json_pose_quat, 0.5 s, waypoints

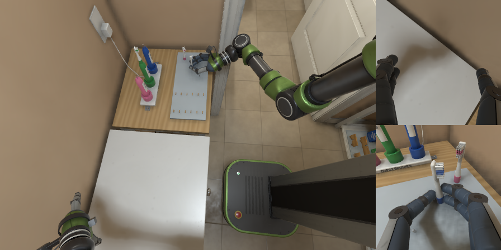R 485 -546 34, 89 -17 -42, -19 -98 0, 9, tips 0 -12 146, 12 12 147, -12 15 147. L 742 134 168, 39 -3 -92, 48 -85 24, 126, tips 0 75 145, 12 -74 147, -12 -74 147. Base. Camera 406 29 761, 9 -34 -93, -99 -10 -7
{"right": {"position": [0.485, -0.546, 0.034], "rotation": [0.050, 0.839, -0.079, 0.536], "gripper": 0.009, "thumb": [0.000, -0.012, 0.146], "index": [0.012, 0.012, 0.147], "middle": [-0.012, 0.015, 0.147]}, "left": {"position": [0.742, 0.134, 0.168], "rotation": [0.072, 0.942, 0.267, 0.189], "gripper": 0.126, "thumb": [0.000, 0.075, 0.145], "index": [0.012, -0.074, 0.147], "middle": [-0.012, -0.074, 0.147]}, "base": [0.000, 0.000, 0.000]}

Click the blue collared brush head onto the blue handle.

{"right": {"rotation": [0.069, 0.836, -0.109, 0.533], "gripper": 0.000, "thumb": [0.000, 0.001, 0.139], "index": [0.012, 0.003, 0.142], "middle": [-0.012, 0.002, 0.143]}, "left": {"position": [0.743, 0.134, 0.167], "rotation": [0.071, 0.943, 0.268, 0.187]}, "base": [0.000, 0.000, 0.001]}
